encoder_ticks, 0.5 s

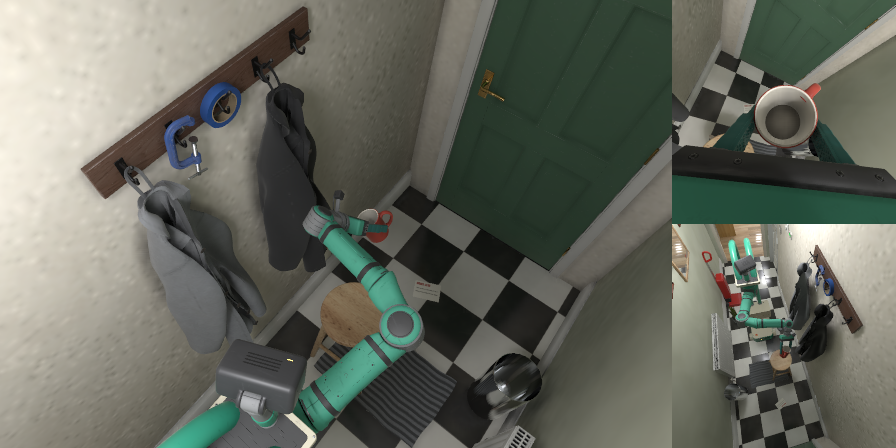R joints 20 104 -91 99 -122 96 65, 767 193 1148, 68 -27 -69, 6 -91 41, 79. Camera 81 -221 2482, 39 33 -86, 63 -77 -1
2274,3232,1017,3179,658,3137,2787,79

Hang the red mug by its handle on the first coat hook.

2292,3302,1093,3177,646,3077,2526,69
